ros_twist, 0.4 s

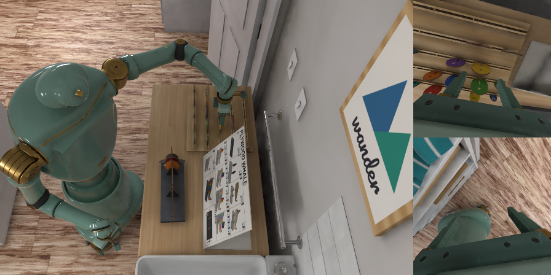R 320 -221 610, 0 0 -100, 0 -100 0, 110. L 483 447 931, -1 -1 -100, 52 -86 0, 68. Base. Camera 842 -410 2200, -24 48 -85, 85 52 5

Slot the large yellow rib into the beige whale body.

right_twist: {linear: {x: 0.000, y: 0.000, z: 0.000}, angular: {x: 0.00, y: 0.00, z: 0.00}}
right_gripper: {position: 0.110}
left_twist: {linear: {x: 0.002, y: 0.005, z: -0.021}, angular: {x: 0.00, y: 0.00, z: 0.02}}
left_gripper: {position: 0.068}
cmd_vel: {linear: {x: 0.000, y: 0.000}, angular: {z: 0.000}}
